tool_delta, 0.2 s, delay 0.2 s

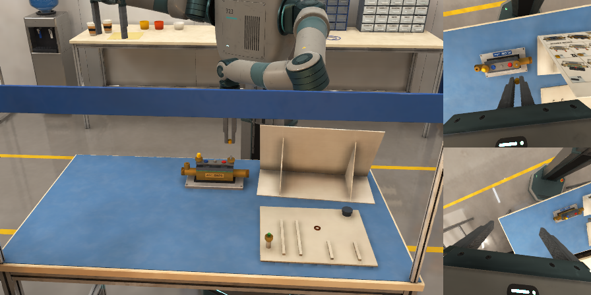R -424 371 1708, 0 100 0, 83 0 -55, 128. L 28 691 1432, 1 100 0, 100 -1 -8, 14. Base. Camera 889, 0 45 89, 100 0 0

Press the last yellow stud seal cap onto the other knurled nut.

R501502499500500500500 L535503547501500500493 B500500500
